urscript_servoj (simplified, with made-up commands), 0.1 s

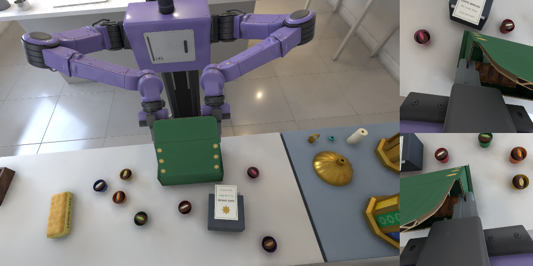R joints 117 31 67 118 -92 -83 118, 531 -59 160, 66 1 -75, 0 -100 -1, 2. L joints 119 50 63 127 -96 -81 110, 526 152 159, 66 1 -75, 4 -100 1, 2. Torso joints 682. Base. Camera 885 91 777, -53 0 -85, 7 100 -4
right: servoj([2.0491, 0.5453, 1.1723, 2.0619, -1.6046, -1.4441, 2.0551])
right: rq_move(250)
left: servoj([2.0850, 0.8671, 1.1077, 2.2154, -1.6777, -1.4108, 1.9220])
left: rq_move(250)
set_torso([0.682])
set_base([0.000, 0.000, 0.0000])

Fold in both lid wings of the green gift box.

right: servoj([2.0475, 0.5422, 1.1718, 2.0615, -1.6060, -1.4442, 2.0585])
right: rq_move(210)
left: servoj([2.0890, 0.8606, 1.1085, 2.2114, -1.6655, -1.4193, 1.9193])
left: rq_move(254)
set_base([0.000, 0.000, 0.0001])
